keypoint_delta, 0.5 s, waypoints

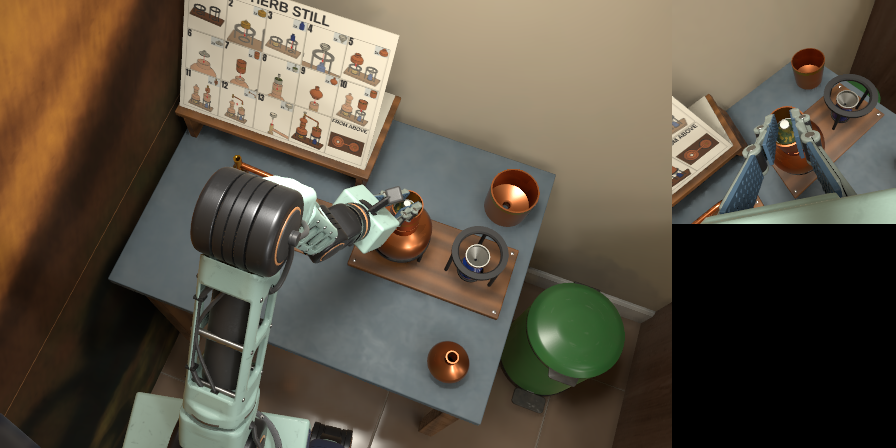R 128 1173 498, 54 70 47, 66 0 -76, 21. Base. Camera 1416, 0 93 36, 100 0 0

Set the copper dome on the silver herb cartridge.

R518479478509499495510499481
